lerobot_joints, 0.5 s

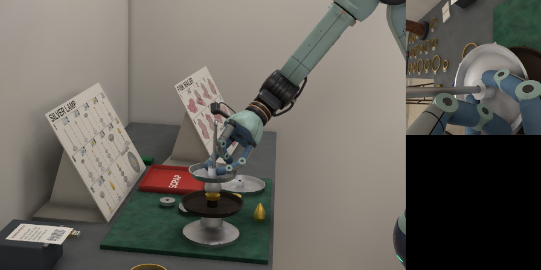R joints -1 15 121 101 37 44, 521 161 187, 54 61 -59, -39 -44 -81, 30, tips 0 28 103, 18 10 149, -18 10 149. Torso joints 270. Base. Camera 406 1402 601, 11 -96 -27, -99 -12 4
{"j1.pos": -1.3, "j2.pos": 15.1, "j3.pos": 121.4, "j4.pos": 100.5, "j5.pos": 37.0, "j6.pos": 44.5, "grip.pos": 21, "thumb_x.pos": 0.0, "thumb_y.pos": 28.1, "thumb_z.pos": 102.6, "index_x.pos": 17.6, "index_y.pos": 9.6, "index_z.pos": 148.5, "middle_x.pos": -17.9, "middle_y.pos": 9.6, "middle_z.pos": 148.7, "t1.pos": 270.4, "forward.pos": 0.0, "left.pos": 0.0, "turn_left.pos": 0.0}

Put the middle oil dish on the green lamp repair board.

{"j1.pos": -1.2, "j2.pos": 14.0, "j3.pos": 121.4, "j4.pos": 99.0, "j5.pos": 36.9, "j6.pos": 46.3, "grip.pos": 10, "thumb_x.pos": 0.0, "thumb_y.pos": 28.1, "thumb_z.pos": 101.9, "index_x.pos": 7.6, "index_y.pos": 5.6, "index_z.pos": 146.5, "middle_x.pos": -7.9, "middle_y.pos": 5.6, "middle_z.pos": 146.7, "t1.pos": 270.4, "forward.pos": 0.0, "left.pos": 0.0, "turn_left.pos": 0.0}
